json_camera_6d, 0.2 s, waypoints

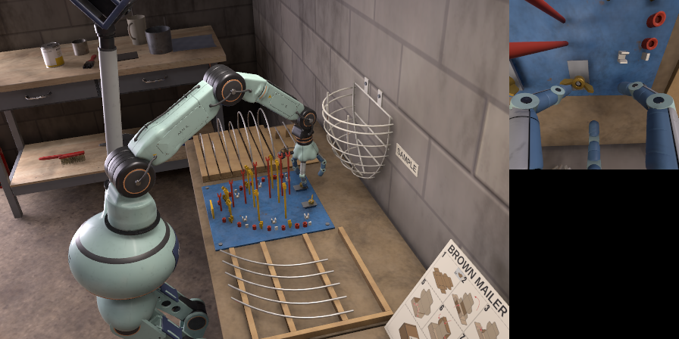R 195 23 1879, 13 82 56, 30 -57 76, 79, tips 0 -46 146, 42 24 147, -42 24 146. Base. Camera 1871, -7 -85 -53
{"arm": {"position": [0.195, 0.023, 1.879], "rotation": [-0.945, -0.072, 0.320, 0.302, -0.571, 0.763], "gripper": 0.079, "thumb": [0.000, -0.046, 0.146], "index": [0.042, 0.024, 0.147], "middle": [-0.042, 0.024, 0.146]}, "base": [0.000, 0.000, 0.000]}

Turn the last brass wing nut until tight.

{"arm": {"position": [0.176, 0.022, 1.885], "rotation": [-0.950, -0.135, 0.280, 0.306, -0.568, 0.764], "gripper": 0.080, "thumb": [0.000, -0.048, 0.147], "index": [0.042, 0.024, 0.146], "middle": [-0.042, 0.024, 0.146]}, "base": [0.000, 0.000, 0.000]}
